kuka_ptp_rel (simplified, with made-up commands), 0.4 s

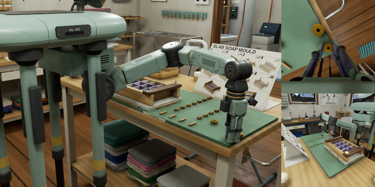R joints 19 108 90 93 72 89 -77, 436 -491 875, 0 0 -100, -57 -82 0, 27. Torso joints 585. Base. Camera -531 -917 1354, 71 64 -31, 67 -74 1

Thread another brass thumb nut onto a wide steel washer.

PTP_REL {A1 0.01, A2 0.21, A3 -0.22, A4 -0.14, A5 -0.22, A6 0.22, A7 0.08}
GRIP(17.3)
